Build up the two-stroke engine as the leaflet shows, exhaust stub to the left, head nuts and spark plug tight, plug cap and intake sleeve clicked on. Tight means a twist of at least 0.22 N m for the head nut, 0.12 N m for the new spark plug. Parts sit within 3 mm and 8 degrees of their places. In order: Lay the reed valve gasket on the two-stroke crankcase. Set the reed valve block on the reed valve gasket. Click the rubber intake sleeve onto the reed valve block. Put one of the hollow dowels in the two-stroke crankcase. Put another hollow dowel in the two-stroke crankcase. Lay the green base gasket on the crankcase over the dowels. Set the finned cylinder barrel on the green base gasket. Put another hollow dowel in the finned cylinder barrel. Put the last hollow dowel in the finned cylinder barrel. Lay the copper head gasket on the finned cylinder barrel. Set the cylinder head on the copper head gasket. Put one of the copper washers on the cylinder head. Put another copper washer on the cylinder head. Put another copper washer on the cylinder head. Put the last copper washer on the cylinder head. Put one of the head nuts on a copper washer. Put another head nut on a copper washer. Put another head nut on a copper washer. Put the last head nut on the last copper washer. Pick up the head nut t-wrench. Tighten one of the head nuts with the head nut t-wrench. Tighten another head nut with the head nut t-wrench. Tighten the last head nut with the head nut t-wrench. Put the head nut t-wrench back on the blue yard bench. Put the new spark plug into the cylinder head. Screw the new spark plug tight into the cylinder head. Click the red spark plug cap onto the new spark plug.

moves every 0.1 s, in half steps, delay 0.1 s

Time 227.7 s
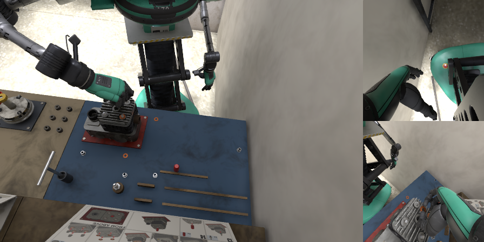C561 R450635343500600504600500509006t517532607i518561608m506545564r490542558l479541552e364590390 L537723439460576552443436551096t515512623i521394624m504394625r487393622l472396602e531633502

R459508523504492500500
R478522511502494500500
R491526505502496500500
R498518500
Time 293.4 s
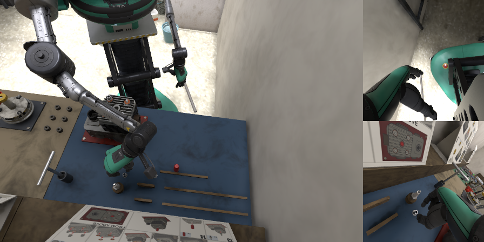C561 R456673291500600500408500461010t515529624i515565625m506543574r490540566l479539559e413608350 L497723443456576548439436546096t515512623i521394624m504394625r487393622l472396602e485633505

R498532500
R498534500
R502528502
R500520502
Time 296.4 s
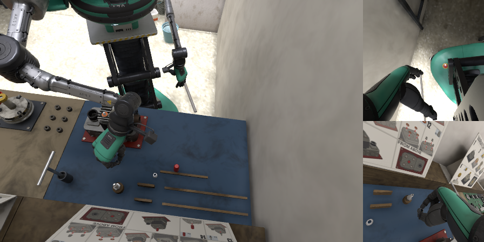C561 R454654298500600498443498418001t515536624i516558625m507544567r490541559l479541554e384599345 L497723443456576548439436546096t515512623i521394624m504394625r487393622l472396602e485633505

R481456554500430500500
R483456554500430500500
R483458554498430500500
R481458554498430500500e409472535
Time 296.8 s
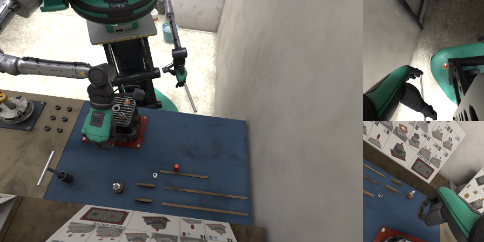C561 R450645310501600496491496400001t515536624i516558625m507544567r490541559l479541554e364594349 L497723443456576548439436546096t515512623i521394624m504394625r487393622l472396602e485633505

R481458552500430500500e414470540
R481458552500430500500e422476545
R483458552500430498500e425480549
R484460548500434498500e435480548
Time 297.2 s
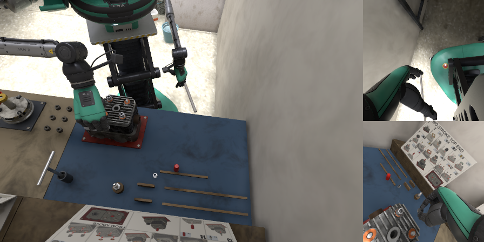C561 R446636321502600496541495409001t515536624i516558625m507544567r490541559l479541554e347589358 L497723443456576548439436546096t515512623i521394624m504394625r487393622l472396602e485633505

R485464542498440498500
R488480531498452498500
R493498521500464500500
R497516512502474500500
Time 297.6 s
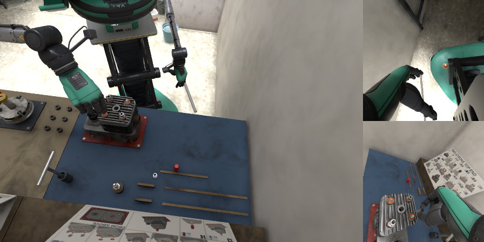C561 R443630329505600495573493432001t515536624i516558625m507544567r490541559l479541554e339587366 L497723443456576548439436546096t515512623i521394624m504394625r487393622l472396602e485633505

R500528504502484498500
R500520500
R500508498500498500500
hold
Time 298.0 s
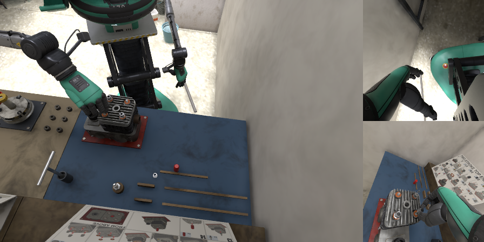C561 R443634330505600496580494440001t515536624i516558625m507544567r490541559l479541554e338588367 L497723443456576548439436546096t515512623i521394624m504394625r487393622l472396602e485633505

R500500500
hold
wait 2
R498504502504500502500
R496508503507500505500
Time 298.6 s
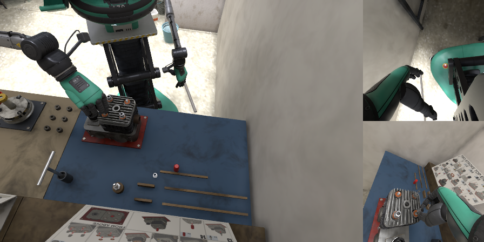C561 R443635330504600497580495440001t515536624i516558625m507544567r490541559l479541554e338588366 L497723443456576548439436546096t515512623i521394624m504394625r487393622l472396602e485633505

R498510502
R500508500
R500508498
R500508496
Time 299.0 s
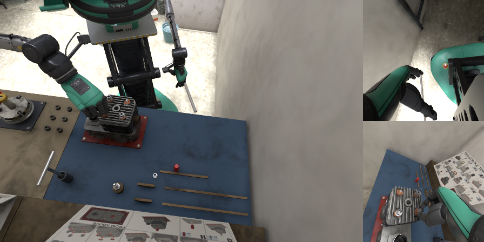C561 R442637331503600500580498440001t515536624i516558625m507544567r490541559l479541554e339588366 L497723443456576548439436546096t515512623i521394624m504394625r487393622l472396602e485633505

R500508498
R500508500
hold
R500502500t499506498r499501499
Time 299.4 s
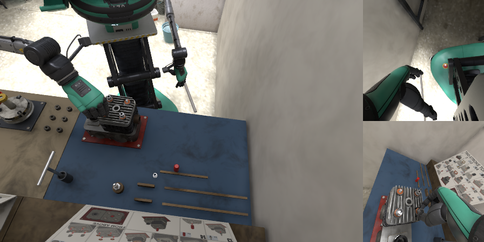C561 R442638331503600499580497440001t515535624i516558625m507544566r490541559l479541554e339589366 L497723443456576548439436546096t515512623i521394624m504394625r487393622l472396602e485633505

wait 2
R500502500500512500500
R500502500500528500500
R500502500500544500500
R498502500500560500500
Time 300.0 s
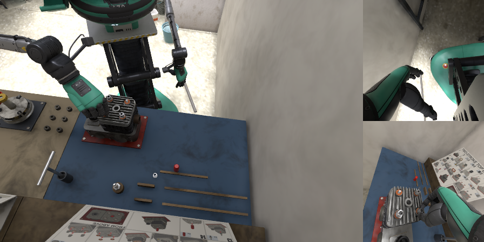C561 R442638331503600499571497430001t514535624i516558625m507544566r490541559l479541554e340589365 L497723443456576548439436546096t515512623i521394624m504394625r487393622l472396602e485633505

R498502500500576502500e541504463
R498502500500588502500
R498502500500596502500
R498502502500594502500e590514445
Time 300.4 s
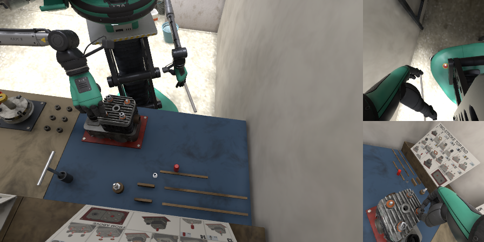C561 R442638331502600498522498403001t514535624i516558625m507544566r490541559l479541554e352591356 L497723443456576548439436546096t515512623i521394624m504394625r487393622l472396602e485633505

R500502502500584502500
R500502502500570502500t502506499e573502465
R498502502500552502500e555488477
R498502502500536502500t501505499i500496499e536480484
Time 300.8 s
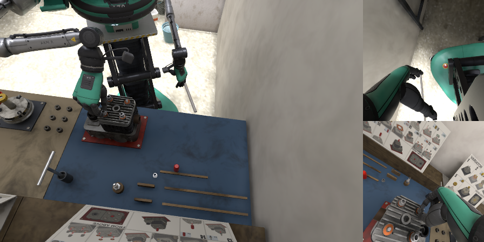C561 R442638331501600497466498406001t515535624i516558625m507544566r490541559l479541554e366592348 L497723443456576548439436546096t515512623i521394624m504394625r487393622l472396602e485633505

R498502502500520502500t499502500i500499500
Rt499500500i500501500
Rt499499500i500501500
R500500500t500498499i500502499
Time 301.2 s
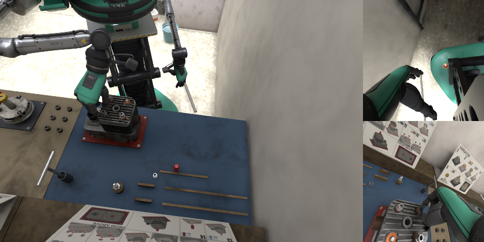C561 R442639331500600497455497411002t514535625i516560626m507544566r490541559l479541554e369590347 L497723443456576548439436546096t515512623i521394624m504394625r487393622l472396602e485633505

Rt500497499i500502499
Rt500496500i500504500
Rm500500501r500500501l500500501
Rm500499503r500499504l500499502
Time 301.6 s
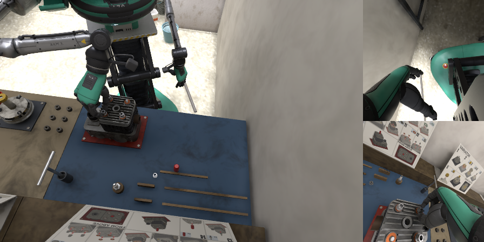C561 R442639331500600497455497411007t514531624i516563625m507544566r490541559l479541554e369590347 L497723443456576548439436546096t515512623i521394624m504394625r487393622l472396602e485633505

Rt500498500i499501500m500500505r500499504l500498503
Ri499501500m500500505r500500504l501498503
Rt501499500m499500504r500500502
Rr500500502l501500502
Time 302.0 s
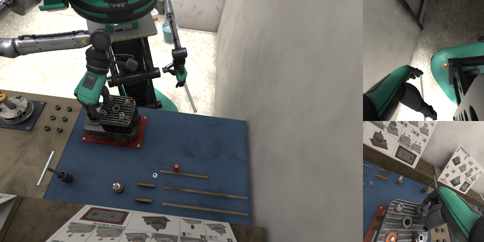C561 R442639331500600497455497411010t514529624i515565625m507543572r490540563l479539557e369590347 L497723443456576548439436546096t515512623i521394624m504394625r487393622l472396602e485633505

R500496500m500500502r500500502
R500482500e498478498
R500468500500496500500l500500501e494458499
R502460496500488500500e490450503
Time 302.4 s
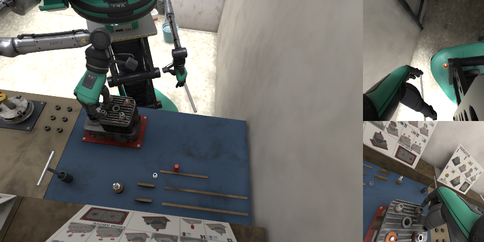C561 R442636331500600497455497411010t515529624i515565625m507543574r490540565l479539559e369586347 L497723443456576548439436546096t515512623i521394624m504394625r487393622l472396602e485633505

R509462491502480500500e489454505
R521482478502472500500e494472503
R535502464500464500500
R548516452500452500500
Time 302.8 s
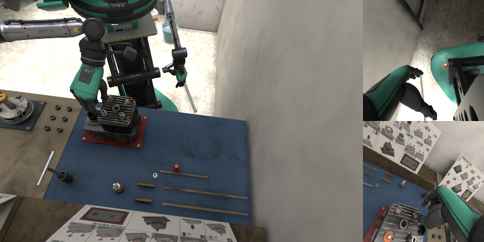C561 R445631328500600498471498404010t515529624i515565625m507543574r490540566l479539559e367580347 L497723443456576548439436546096t515512623i521394624m504394625r487393622l472396602e485633505

R560522441502442500500
R567524436502438500500
R571524432500436498500
R571526430500434498500
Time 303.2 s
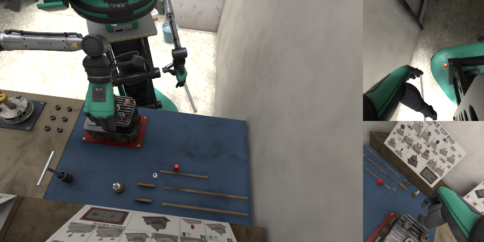C561 R458635315499600499512499401010t515529624i515565625m507543574r490540566l479539559e370582347 L497723443456576548439436546096t515512623i521394624m504394625r487393622l472396602e485633505

R571526430500434498500
R569528432500434498500
R569532434499434496500
R562544439499438496500
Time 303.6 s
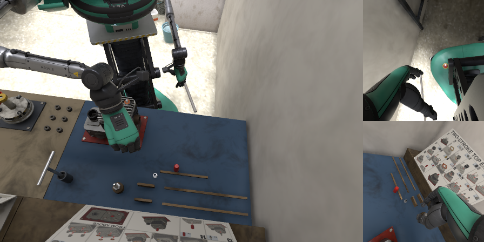C561 R473641301499600500557501418010t515529624i515565625m507543574r490540566l479539559e379587344 L497723443456576548439436546096t515512623i521394624m504394625r487393622l472396602e485633505

R551560448500442498500
R537584464500450498500
R525602479498456498500e546556506
R511602489498466498500e535554508
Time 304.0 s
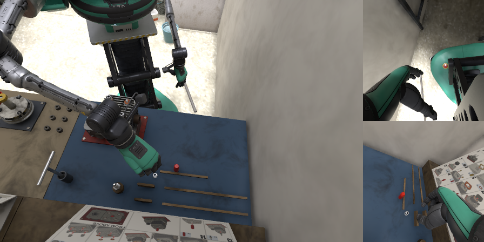C561 R483655292499600501585501447010t515529624i515565625m507543574r490540566l479539559e390597344 L497723443456576548439436546096t515512623i521394624m504394625r487393622l472396602e485633505

R502586496498476498500e525548509
R500566502500486498500e517538510
R500542502500492498500
R502520502
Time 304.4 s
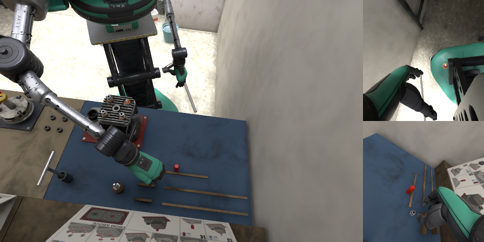C561 R483672291500600501592500461010t515529624i515565625m507543574r490540566l479539559e395604346 L497723443456576548439436546096t515512623i521394624m504394625r487393622l472396602e485633505

R500508500500498500500
hold
hold
hold
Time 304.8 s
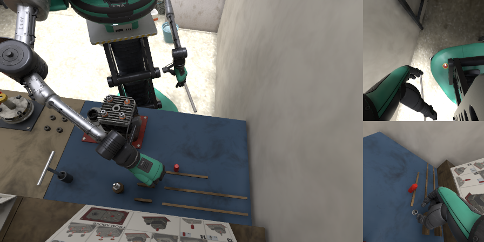C561 R484673291500600501593500462010t515529624i515565625m507543574r490540566l479539559e395605346 L497723443456576548439436546096t515512623i521394624m504394625r487393622l472396602e485633505

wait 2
R502510502498500500500
R502522502
R501530504
R502532502
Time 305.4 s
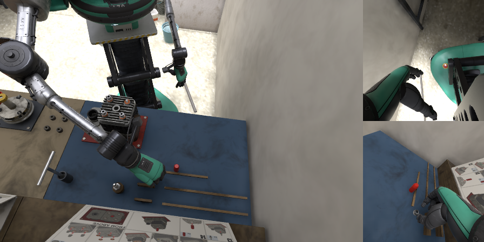C561 R484676291500600500593500462010t515529624i515565625m507543574r490540566l479539559e396607347 L497723443456576548439436546096t515512623i521394624m504394625r487393622l472396602e485633505

R502528500
R500520500
R500510500
hold
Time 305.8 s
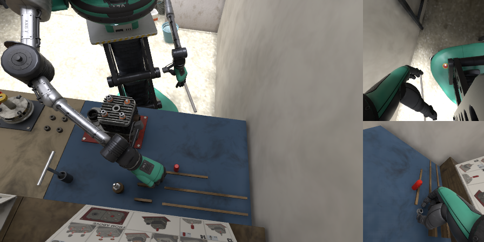C561 R484682291500600500593500462010t515529624i515565625m507543574r490540566l479539559e398610348 L497723443456576548439436546096t515512623i521394624m504394625r487393622l472396602e485633505

hold
Rt500503500i500497500
Rt500505500i501495500
hold
Rt500504500i501495500
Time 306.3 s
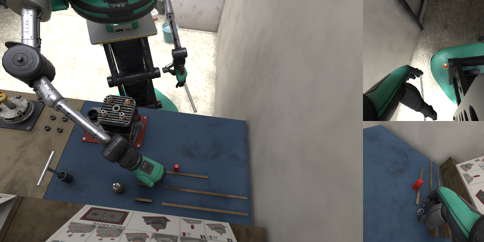C561 R484682291500600500593500462005t515532624i516562625m507543574r490540566l479539559e398609348 L497723443456576548439436546096t515512623i521394624m504394625r487393622l472396602e485633505

Rt500504500i500495500
Rt500504500i500495500
Rt500502499i500497499
Rt500505498i501494498m500500497r500500498l500501498
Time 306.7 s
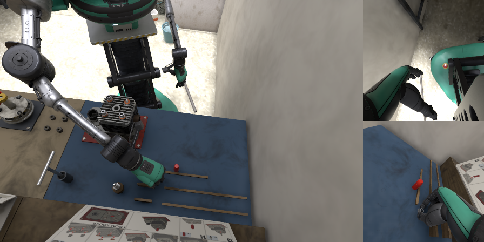C561 R484682291500600500593500462001t515534625i516558626m507543574r490540566l479539559e398609348 L497723443456576548439436546096t515512623i521394624m504394625r487393622l472396602e485633505

Rt500506498r500500497l501500497
Rt501508498i501494498m500500497l501500497
Rm500500497r500500497l501501497
Rm500500497r500500497l500501498
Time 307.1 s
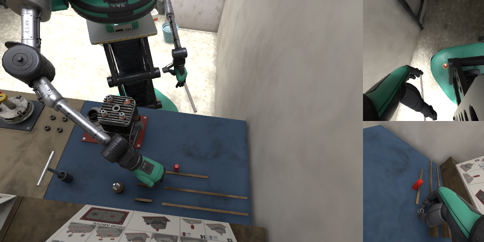C561 R484682291500600500593500462001t515535624i516558626m507543571r490540563l479539557e398609348 L497723443456576548439436546096t515512623i521394624m504394625r487393622l472396602e485633505

Rm500500497l500501498
R500496500
R500480500t501506498m500501498r500501498l500501499
R500460500
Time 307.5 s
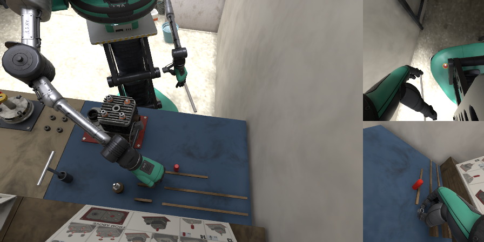C561 R484681291500600500593500462001t515535624i516558626m507544568r490540560l479540554e397609348 L497723443456576548439436546096t515512623i521394624m504394625r487393622l472396602e485633505

R500432502
R498408504e470450484
R492390519e456440484
R481386538500500500500e439440490
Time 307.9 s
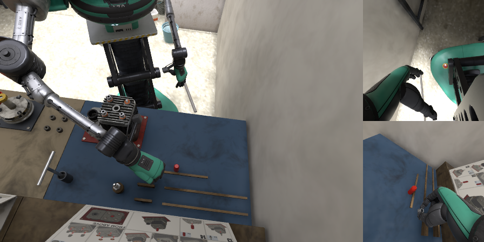C561 R484665292500600499593499462001t515535624i516558625m507545567r490541559l478541554e391599345 L497723443456576548439436546096t515512623i521394624m504394625r487393622l472396602e485633505

R468398564e424448498
R459416590500500498500e410456509
R450434607500500496500e407466517
R447444614e408472525
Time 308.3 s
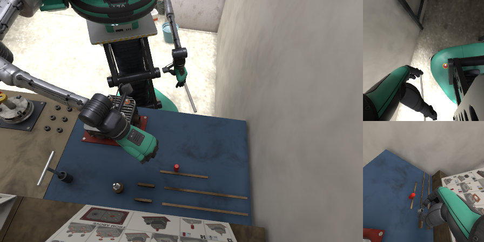C561 R477645307502600498592497462001t515535624i516558625m507545567r490541559l478541554e372590346 L497723443456576548439436546096t515512623i521394624m504394625r487393622l472396602e485633505

R445450616500500498500e416478530
R447448614500498498500e423478533
R451456605502498498500e431482534
R459464590502500498500
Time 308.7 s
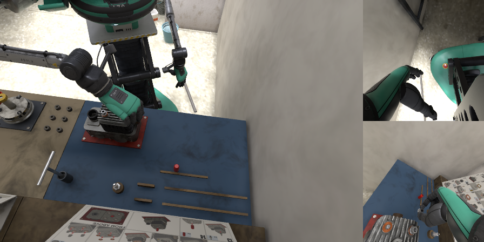C561 R466634331505600497593494463001t515535624i516558625m507545567r490541559l478541554e355585353 L497723443456576548439436546096t515512623i521394624m504394625r487393622l472396602e485633505

R469480567
R480500548
R489518525502498500500
R495526509
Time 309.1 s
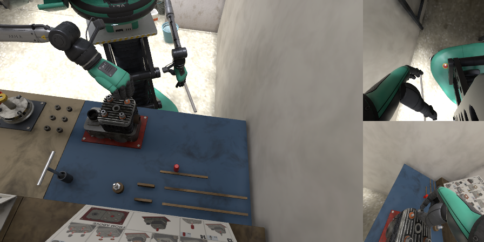C561 R460631344505600497592494462001t515535624i516558625m507545567r490541559l478541554e349585357 L497723443456576548439436546096t515512623i521394624m504394625r487393622l472396602e485633505

R500518502
R500508500
hold
hold
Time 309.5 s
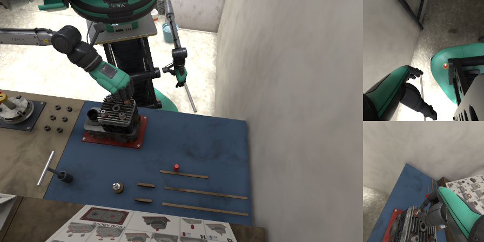C561 R459635344505600497593494463001t515535624i516558625m507545567r490541559l478541554e349586357 L497723443456576548439436546096t515512623i521394624m504394625r487393622l472396602e485633505

hold
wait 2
R500504500504500500500
R500508500506500501500
R500510500
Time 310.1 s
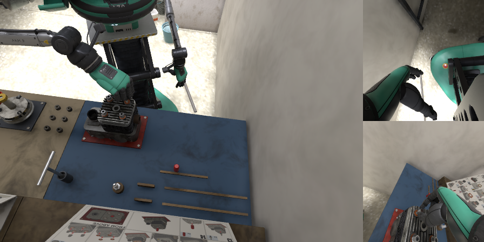C561 R459636344505600500593495463001t515535624i516558625m507545567r490541559l478541554e349587357 L497723443456576548439436546096t515512623i521394624m504394625r487393622l472396602e485633505

R500508500
R500508498
R500508498
R500508498
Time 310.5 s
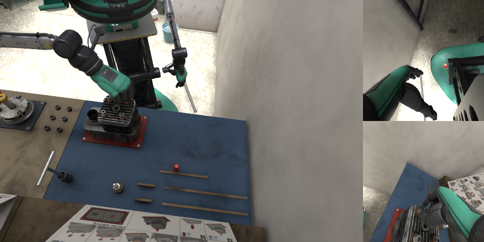C561 R459638344505600500593495463001t515535624i516558625m507545567r490541559l478541554e349587357 L497723443456576548439436546096t515512623i521394624m504394625r487393622l472396602e485633505

R500508500
hold
hold
hold
R500500500500514500500
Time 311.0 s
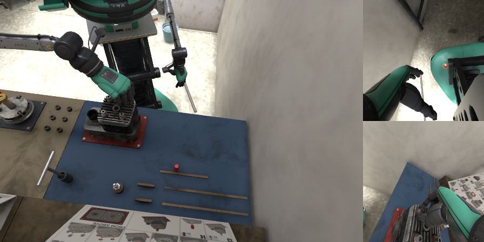C561 R459638344505600500593495463001t515535624i516557625m507545567r490541559l478541554e349588357 L497723443456576548439436546096t515512623i521394624m504394625r487393622l472396602e485633505

R500500500500528502500
R500502500500544502500
R500502500500558500500e526500483
R500502500500576500500
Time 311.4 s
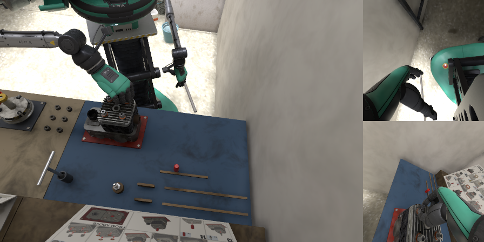C561 R459639344504600499581496441001t515535624i516558625m507545567r490541559l478541554e352588355 L497723443456576548439436546096t515512623i521394624m504394625r487393622l472396602e485633505

R498502500498588502500
R498502500498594502500
R500502500498594502500e604510461
R500502502500584502500
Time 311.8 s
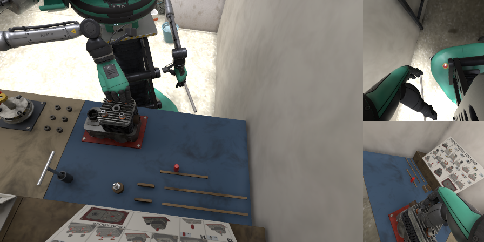C561 R459639344504600496530495405001t515535624i516558625m507545567r490541559l478541554e369591347 L497723443456576548439436546096t515512623i521394624m504394625r487393622l472396602e485633505

R498500502500568502500e585486480
R498502502500552504500e563468484
R498500500500536504500t501504499i501495498e547468492
R498500500500520502500t500502500i500498500
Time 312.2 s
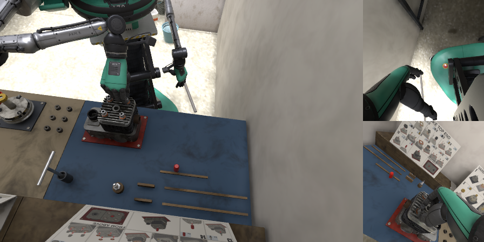C561 R459639344501600495484495401001t515535624i516558625m507545567r490541559l478541554e383586344 L497723443456576548439436546096t515512623i521394624m504394625r487393622l472396602e485633505

Rt500499500i500501500
Rt500499500i500502500
Rt500498500i500502500
Rt500498500i500503500
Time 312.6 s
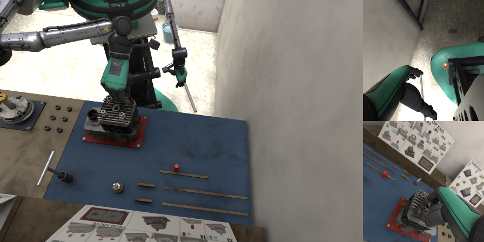C561 R459639344500600495479495402004t515533624i516560626m507545567r490541559l478541554e384586344 L497723443456576548439436546096t515512623i521394624m504394625r487393622l472396602e485633505

Rt500496500i499504500
Rt500497500i499504500m500500502r500500502l500500502
Rm500498504r500498503l500499504
Rt500499500m500499505r500498503
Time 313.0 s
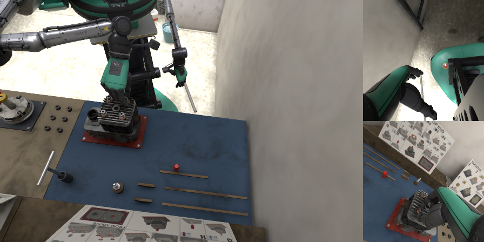C561 R459639344500600495479495402009t515530624i515564626m507544568r490541560l478541555e384586344 L497723443456576548439436546096t515512623i521394624m504394625r487393622l472396602e485633505

Rm500499504r500499503l501499503
Rl501499502
Rm499500502r500500502
Rr500500502l500500501
hold
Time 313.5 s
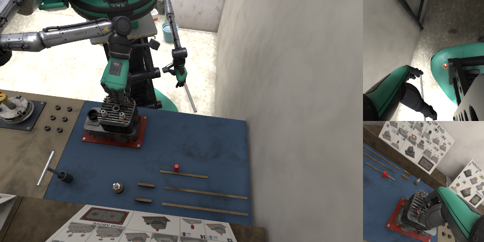C561 R459639344500600495479495402009t515529624i515565626m506543573r490539565l479539559e384586344 L497723443456576548439436546096t515512623i521394624m504394625r487393622l472396602e485633505

Rm500501501r500501501
R500490500r500501501e502484500
R500482500e502472500
R500474502e500462500
R500474502e504458502
